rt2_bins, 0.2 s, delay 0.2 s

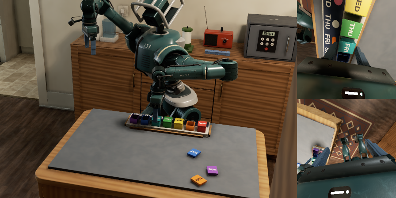R 415 31 296, 0 0 -100, 0 -100 0, 110. L 212 408 68, 1 -1 -100, 57 82 0, 56. Base. Camera 874 1857 905, -36 -83 -43, -92 38 3

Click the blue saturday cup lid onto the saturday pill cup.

0 128 128 128 128 128 128 0 123 149 133 128 128 119 116 128 128 128
